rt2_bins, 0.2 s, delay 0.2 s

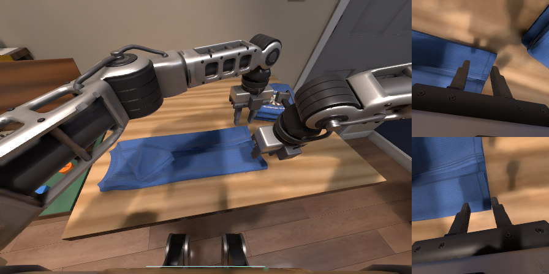R 339 -161 881, 25 4 -97, 19 -98 1, 41. L 472 -129 883, 0 0 -100, 20 -98 0, 40. Base. Head 0 49. Camera 118 0 1200, 66 0 -75, 0 -100 0

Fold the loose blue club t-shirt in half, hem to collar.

0 128 128 128 128 128 128 161 128 128 128 128 128 128 162 128 128 128 128 128
